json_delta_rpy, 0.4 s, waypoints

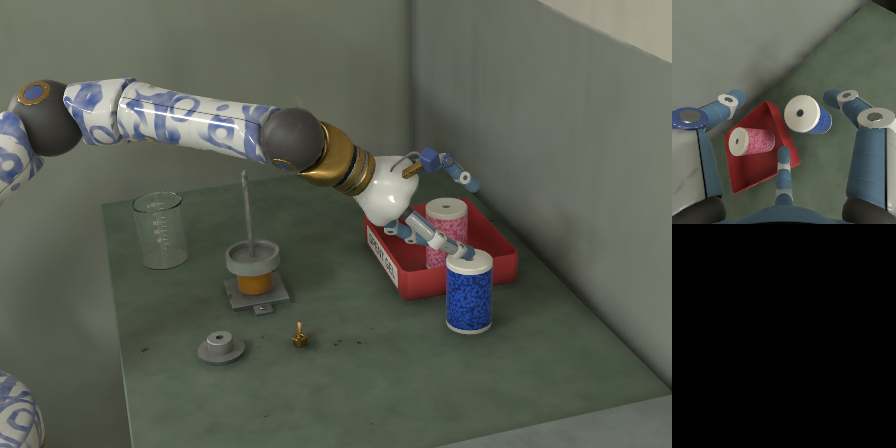R 762 189 152, 78 20 -59, -47 -43 -77, 96, tips 0 -56 147, 49 29 147, -49 28 147. Camera 600 -927 706, 1 90 -44, 100 -4 -5

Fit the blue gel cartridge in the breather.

{"arm": {"position": {"x": 26.8, "y": 7.4, "z": -87.5}, "rotation": {"roll": -0.3, "pitch": -0.3, "yaw": -0.4}, "thumb": {"thumb_x": 0.0, "thumb_y": -0.1, "thumb_z": 0.0}, "index": {"index_x": 0.5, "index_y": -0.2, "index_z": 0.0}, "middle": {"middle_x": 0.5, "middle_y": -0.3, "middle_z": 0.5}}}
